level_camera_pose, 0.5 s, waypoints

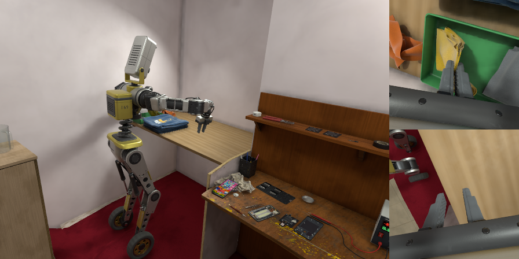R 77 523 1527, -15 97 21, 81 0 59, 30. L -363 558 2219, 23 94 24, -66 34 -67, 4. Base. Camera 1492, 2 32 95, 100 -6 0
R519631632485597521581500559030 L409639805523594524434534433004 B500500500

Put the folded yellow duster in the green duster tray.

L403647797528591530437541435000
